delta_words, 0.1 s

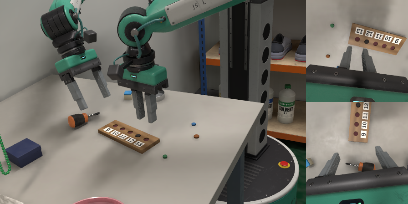R -191 388 830, 31 91 -28, -49 -10 -87, 85. L -55 393 726, 0 100 0, -77 0 63, 24. Camera 463, -4 45 89, 100 10 0

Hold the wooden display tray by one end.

R right 12 down 17 near 9 tipaway 1 cw 8 tipright 5 L left 17 down 15 away 6 tipaway 0
